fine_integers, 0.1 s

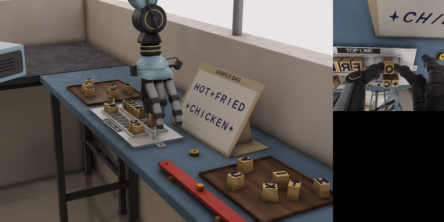R 460 -325 55, -6 -9 -99, -53 -84 11, 18, tips 0 -21 176, 30 95 176, 0 20 177, -30 95 176. Camera -701 -1039 535, 82 47 -33, 50 -87 0
45990,-32501,5515,29186,-8415,-515,1826,0,-2114,17575,3034,9454,17618,0,2043,17746,-3034,9534,17579

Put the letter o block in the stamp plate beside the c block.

46032,-32372,4902,29199,-8365,-523,332,0,-832,17097,3034,9438,17582,0,94,16987,-3034,9496,17596
